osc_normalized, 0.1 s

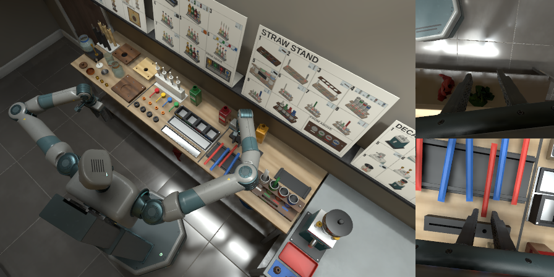R 650 -383 66, -14 3 -99, 21 98 0, 28. L 422 426 85, 0 0 -100, 0 100 0, 55. Base. Camera -37 -578 1488, 40 22 -89, 46 -89 -2

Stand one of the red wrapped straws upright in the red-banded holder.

[-0.009, -0.001, -0.049, 0.004, 0.006, -0.001, 0.67, 0.000, 0.000, 0.000, 0.000, 0.000, 0.000, 0.14, 0.000, 0.000, 0.000]
